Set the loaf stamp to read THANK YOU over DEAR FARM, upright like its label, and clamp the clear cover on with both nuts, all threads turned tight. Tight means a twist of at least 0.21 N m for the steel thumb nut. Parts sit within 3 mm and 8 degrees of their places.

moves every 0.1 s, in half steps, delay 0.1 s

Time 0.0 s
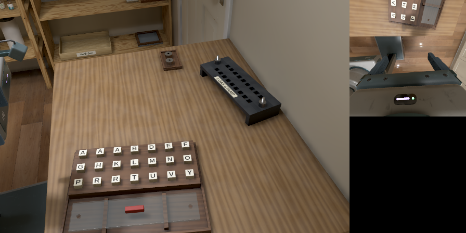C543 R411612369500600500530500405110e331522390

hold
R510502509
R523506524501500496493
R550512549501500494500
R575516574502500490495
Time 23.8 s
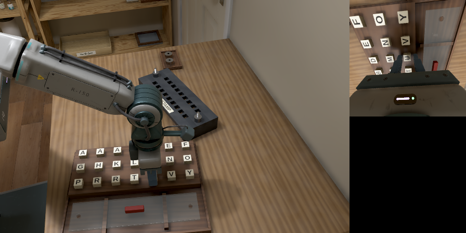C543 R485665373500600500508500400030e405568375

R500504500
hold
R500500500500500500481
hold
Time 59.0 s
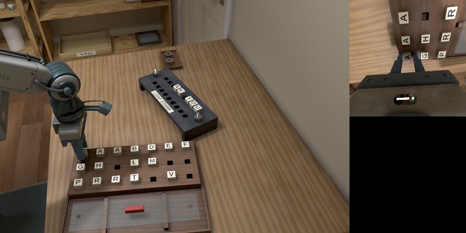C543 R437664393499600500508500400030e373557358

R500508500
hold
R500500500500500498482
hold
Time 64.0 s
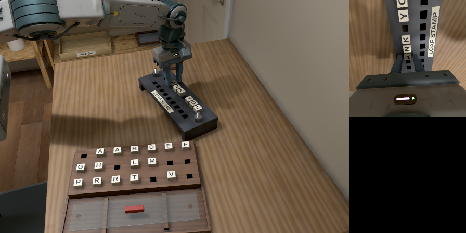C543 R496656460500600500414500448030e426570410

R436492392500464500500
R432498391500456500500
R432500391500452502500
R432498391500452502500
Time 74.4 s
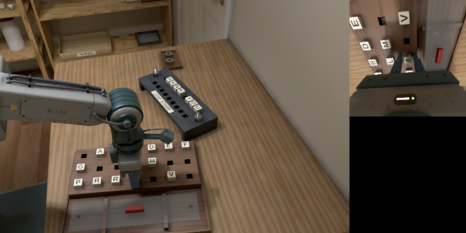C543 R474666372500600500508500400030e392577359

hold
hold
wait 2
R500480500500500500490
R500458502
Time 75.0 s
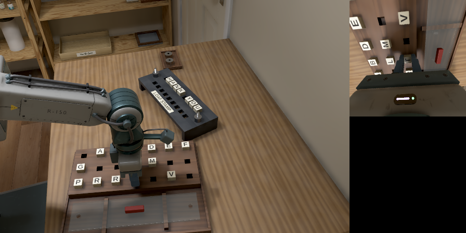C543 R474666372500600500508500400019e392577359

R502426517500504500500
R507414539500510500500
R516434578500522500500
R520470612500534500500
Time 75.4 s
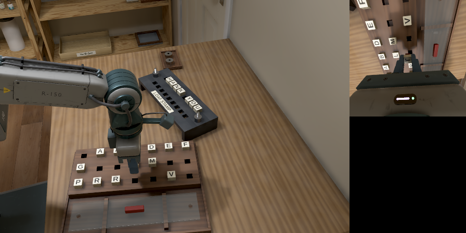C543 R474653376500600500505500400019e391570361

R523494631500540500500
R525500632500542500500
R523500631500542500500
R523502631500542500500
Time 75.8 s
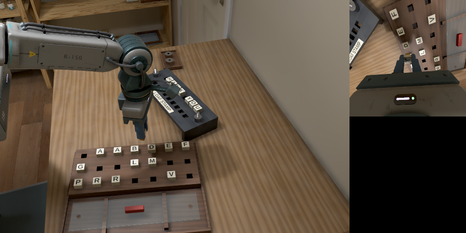C543 R478649400500600499479499402019e399564372

R523500631500542500500
R523500631500542500500
R525500632502542500500
R525500632500544498500
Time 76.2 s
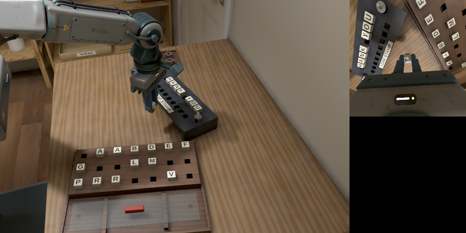C543 R484649430500600499448499414019e413562390

R523500631500544498500
R523500631500542500500
R524500627500540500500
R522502619500538500500
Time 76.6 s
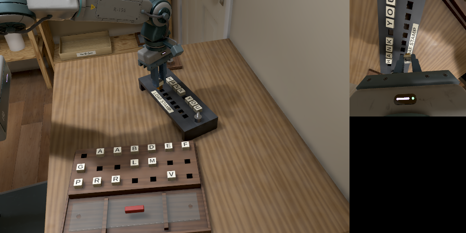C543 R488649454500600500428500431019e421563404

R515506588500530498500
R509514554500522498500e518522535
R505512522
hold
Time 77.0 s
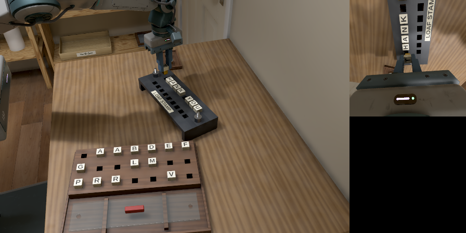C543 R491651473500600499414500449019e426567419

hold
hold
hold
R501510496
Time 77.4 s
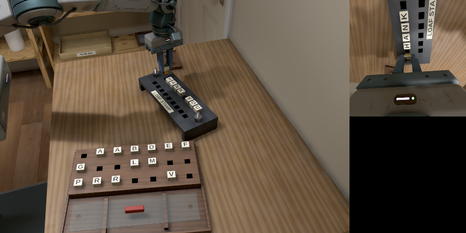C543 R491652473500600500414500450019e427568419

R501522496
R501530496
R502532499
R500530500
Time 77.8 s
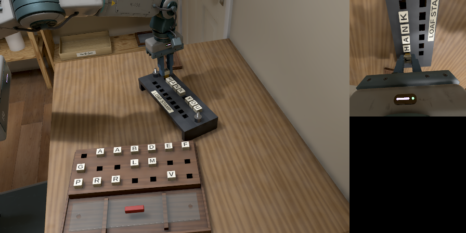C543 R492657473500600500414500450019e428571418

R500526500
R498516500
hold
hold
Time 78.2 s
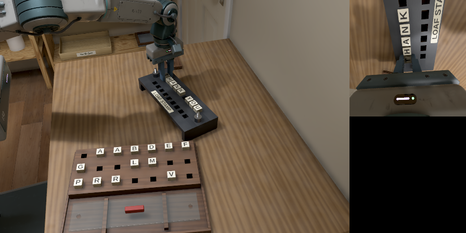C543 R492661473500600500414500450019e429572419

hold
R498500500500500502511
hold
hold
hold
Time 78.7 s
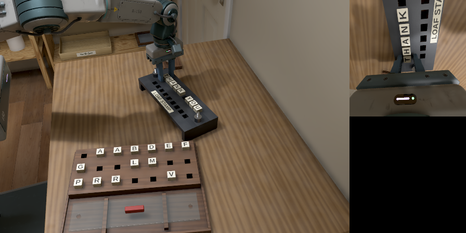C543 R491661473500600499414499450030e429573419

R502490500
R500474500
R498458481500496498500
R496446450500488500500
R492454416500478500500
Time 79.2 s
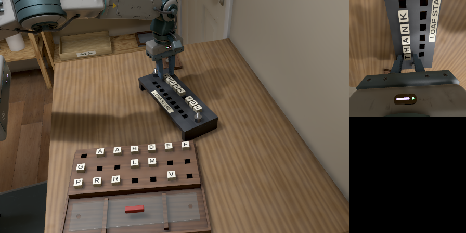C543 R491655471500600500415500448030e426568415

R492474391500464500500
R489494378500456500500
R488500372500452500500
R488500373500452502500
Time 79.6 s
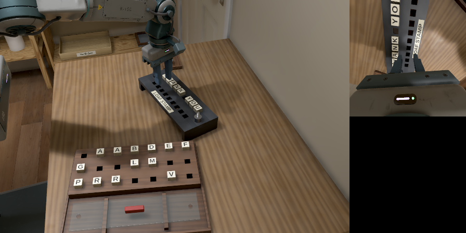C543 R490650448500600500430500428030e419565398

R488500373500452502500
R488500373500452500500
R488502373500452500500
R487506375500452500500
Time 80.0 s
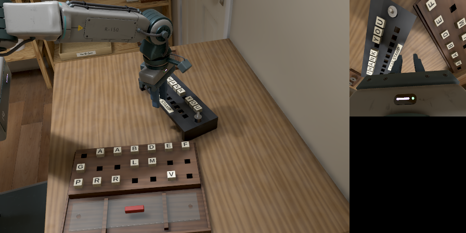C543 R487650422500600500458500409030e411567382

R489516376500452502500
R490526380500452500500
R489534384500454500500
R490534405500462500500
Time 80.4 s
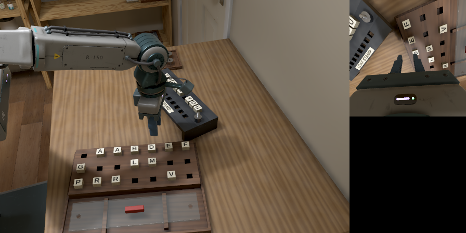C543 R486653400500600500487500401030e405571373

R494526433500472500500
R497514462498484500500
R498506485
hold
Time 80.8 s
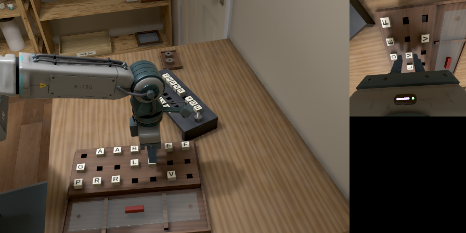C543 R484659385500600500508500400030e401576366

R500500500500500500500
hold
hold
R500506502
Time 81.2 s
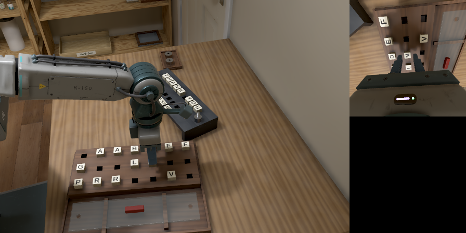C543 R484659385500600500508500400030e401576366

R500512502
R498524500
R498530500
R498528500
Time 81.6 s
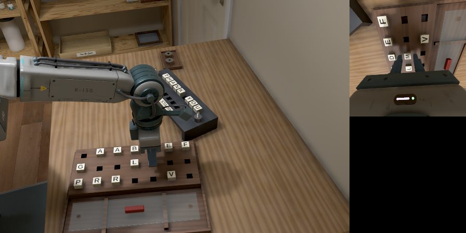C543 R484662385500600500508500400030e402578366

R500520502
R500510500
hold
hold
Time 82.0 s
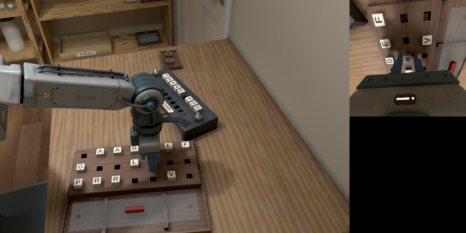C543 R484666385500600500508500400030e402580366

R500500500500500500482
hold
hold
hold
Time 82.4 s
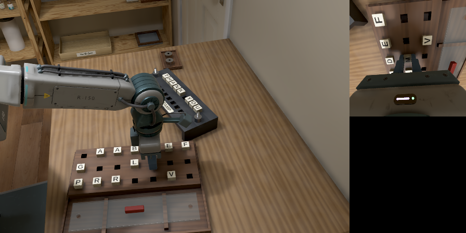C543 R484666385500600500508500400019e402580366

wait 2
R500482500500500500490
R501460502500502500500
R507426514500516500500
R517412533500534500500
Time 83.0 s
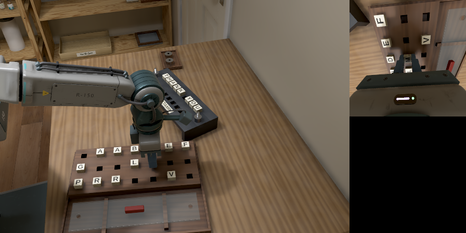C543 R484660385500600500507500400019e401576367

R537432567500556500500
R552470597500574500500
R563496614500582502500
R564500619500584500500
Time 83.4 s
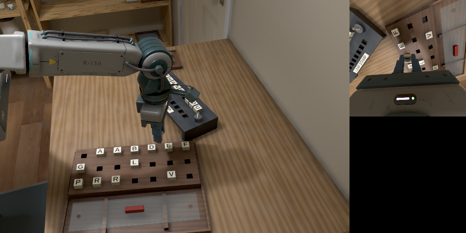C543 R492649400500600500465500406019e411571379

R563500614500584500500
R557502605500578498500
R543508576499560498500
R524514545498540500500
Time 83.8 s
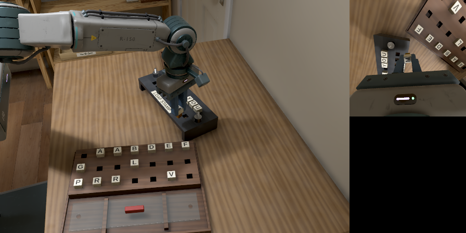C543 R504650422500600500421500439019e423574397

R510510517500522500500
R503504505
hold
hold
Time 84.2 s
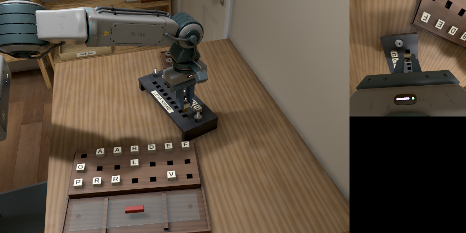C543 R506651426500600500413500450019e424575399

hold
R502512500
R502524499
R502534499
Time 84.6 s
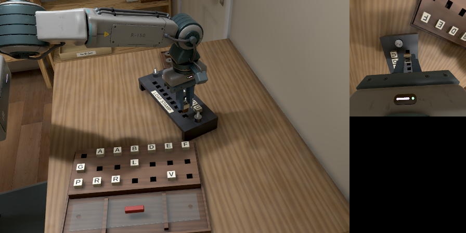C543 R506654426500600500413500450019e424576399

R500534498
R498532500
R500526500
R500516500
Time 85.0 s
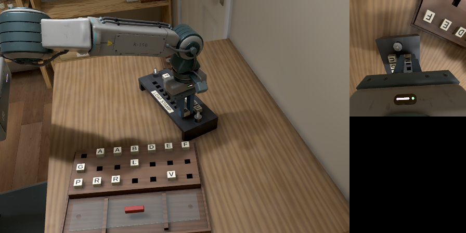C543 R506659426500600500413500450019e425579399

hold
hold
hold
hold
R500500500500500500511
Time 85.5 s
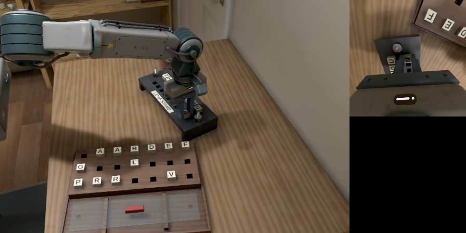C543 R506661426500600500413500450019e425580399

hold
hold
hold
R500488500
R500470500
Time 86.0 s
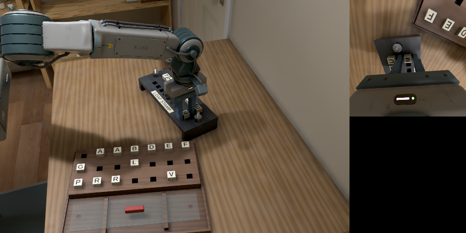C543 R506661426500600500413500450030e425580399

R486452482500492500500
R459448451500476500500
R433458420500460500500
R419478402500446500500
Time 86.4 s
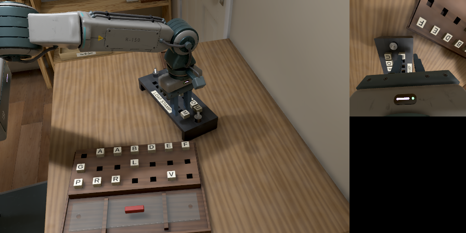C543 R499651417500600499422500438030e418571390

R413494394502438500500
R411500392501434502500
R411502392500434500500
R413508394500436500500
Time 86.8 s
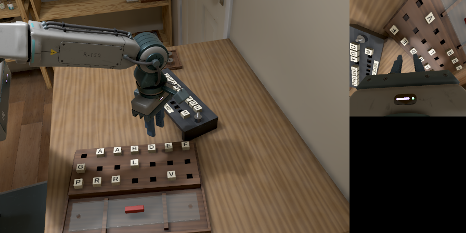C543 R484650398500600500451500413030e405567375

R414518397500436502500
R418532399500438502500
R432538417500446502500
R451532441500460500500
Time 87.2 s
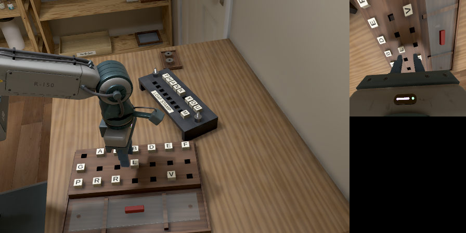C543 R466656375500600500497500400030e384568358

R473520469500476500500
R489510487
hold
hold
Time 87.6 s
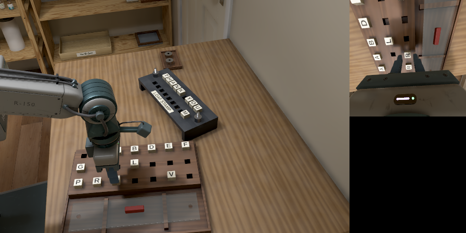C543 R462659371500600500508500400030e381570355

hold
R500506502
R500512502
R500524502
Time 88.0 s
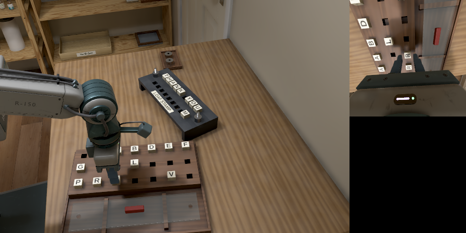C543 R462660371500600500508500400030e381570355

R500530500
R498528500
R498520500
hold
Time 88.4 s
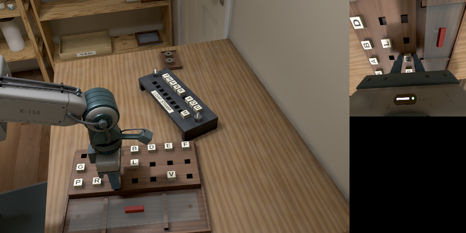C543 R462665371500600500508500400030e382573354

hold
hold
R500500500500500500482
hold
hold
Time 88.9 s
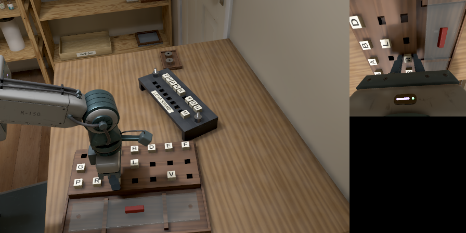C543 R462665371500600500508500400019e382573354

hold
hold
R500500500500500500490
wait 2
R500482500
R501460502
R509428513500508500500
R520414528500518500500
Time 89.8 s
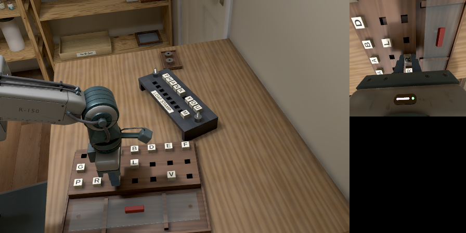C543 R462660372500600500508500400019e381569355

R543434560500534500500
R562470589500546500500
R575494607500554500500
R576500611500556500500
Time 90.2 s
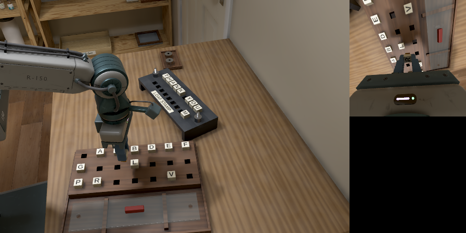C543 R472649385500600500482500402019e392564365

R574500609500558500500
R575502607500558500500
R575500607500556500500
R573500606500556500500
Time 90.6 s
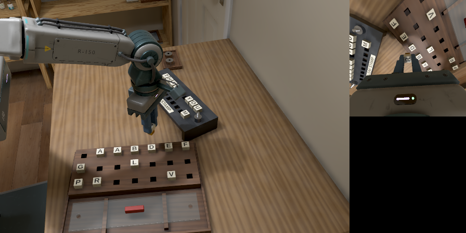C543 R487650407499600500445500417019e409566381

R571500604499556498500
R567502597499552498500
R550508572500540498500
R531514543500526500500
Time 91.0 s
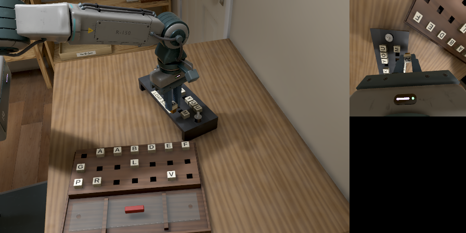C543 R500650428500600499418499443019e422571398

R512512517500514500500
hold
hold
hold
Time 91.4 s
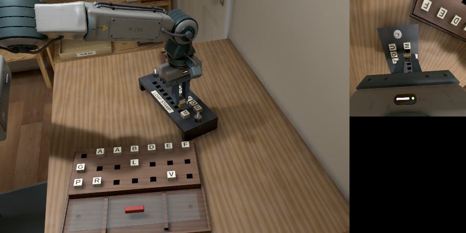C543 R503652432500600500413499450019e423573400

hold
R500510498
R501522496
R503532497
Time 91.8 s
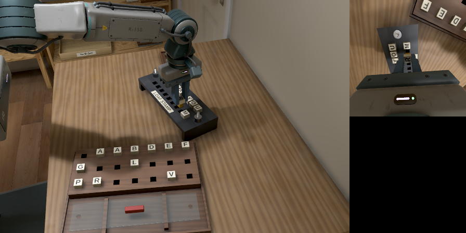C543 R503652431500600500413500450019e423573400

R502532500
R500530502
R498526500
hold
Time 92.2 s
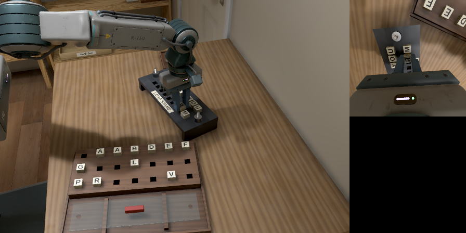C543 R503659431500600500413499450019e425577400

R500506500
R500500500
hold
hold
R500500500500500500511
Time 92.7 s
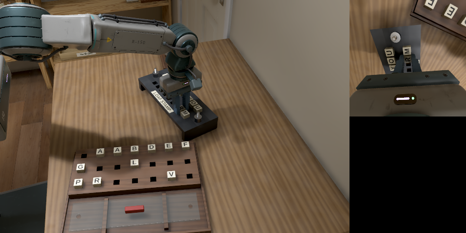C543 R503661431500600500413500450019e425577400

hold
hold
hold
R498488500
R499472498
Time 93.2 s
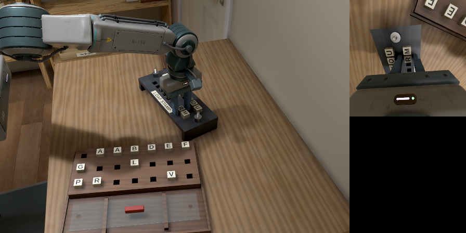C543 R503661431500600500413499450030e425577400

R480464483500488500500
R445474456500468500500
R414484430500448500500
R399494416502432500500
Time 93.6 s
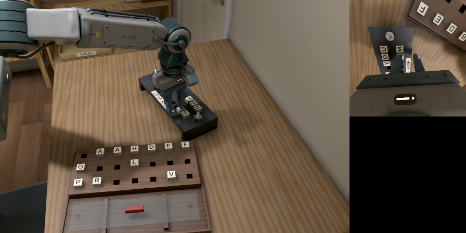C543 R494655423500600499425499434030e417569390

R399498417502422500500
R397502417502418500500
R399506417500420500500
R402516420500422502500
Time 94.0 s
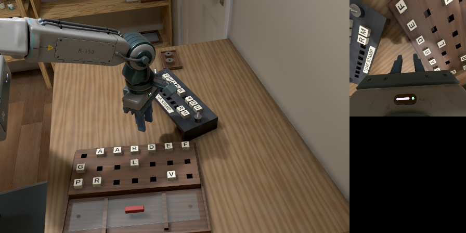C543 R473655406501600500471500404030e399564371

R418520432500434502500
R442518453500452502500
R467510473500472500500
hold
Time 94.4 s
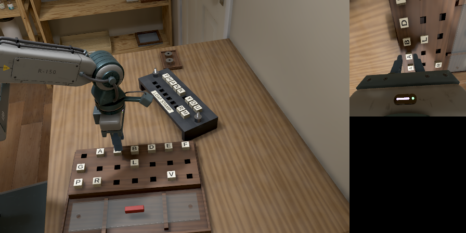C543 R461658395500600500505500400030e388564363

R497502497
R500500500500500502500
hold
R500500500
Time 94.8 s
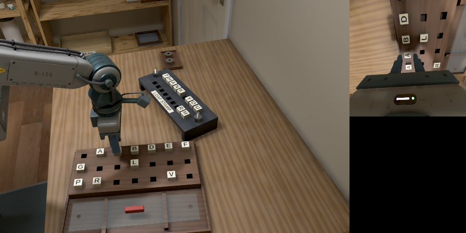C543 R460659395500600500508500400030e387564361

R500502500
R500514500
R500526500
R500532500
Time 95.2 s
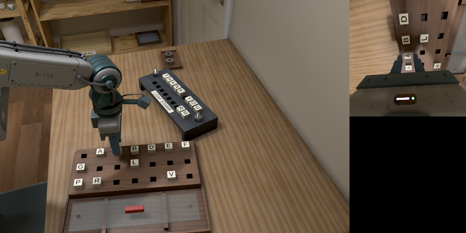C543 R460661395500600500508500400030e388565361

R498530500
R498520501
R500508502
hold
